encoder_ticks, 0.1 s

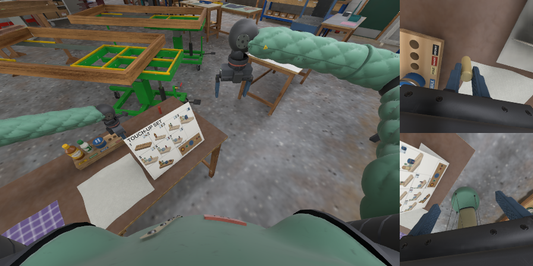R joints 88 49 -80 125 -86 98 -105, 621 -160 1289, 0 0 -100, 0 -100 0, 110. L joints 74 70 -100 110 75 -69 -2, 649 446 970, 0 0 -100, -72 -70 0, 21. Torso joints 887. Base. Head -3 52. Camera 139 -2 1639, 62 -3 -79, -5 -100 0
3052,2611,1139,3467,1066,3161,858,110,2895,2843,910,3304,2905,1263,2025,21,887,0,0,2048,2016,2634

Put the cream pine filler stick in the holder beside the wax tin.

3051,2612,1139,3467,1065,3161,857,110,2905,2858,905,3251,2931,1275,1953,16,888,0,0,2048,2017,2634
